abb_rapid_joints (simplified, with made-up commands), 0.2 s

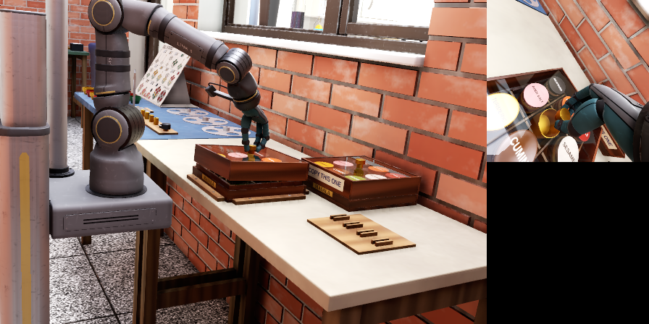R joints 39 -12 -3 125 34 54 -78, 349 -151 900, -6 -4 -100, 95 30 -7, 17, tips 13 24 104, 18 55 105, 4 52 105. Torso joints 399. Base. Camera -254 -1232 1175, 46 85 -25, 89 -45 9
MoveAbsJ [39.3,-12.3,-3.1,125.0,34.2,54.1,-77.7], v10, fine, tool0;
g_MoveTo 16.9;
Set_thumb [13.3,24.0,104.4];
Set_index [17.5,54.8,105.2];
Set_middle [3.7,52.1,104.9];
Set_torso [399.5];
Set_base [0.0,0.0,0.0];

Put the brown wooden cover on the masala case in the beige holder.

MoveAbsJ [39.5,-12.2,-3.8,125.4,34.9,54.2,-79.2], v20, fine, tool0;
g_MoveTo 1.9;
Set_thumb [14.7,38.1,100.3];
Set_index [17.0,45.2,102.3];
Set_middle [4.0,47.9,103.2];
Set_base [0.0,0.2,0.0];
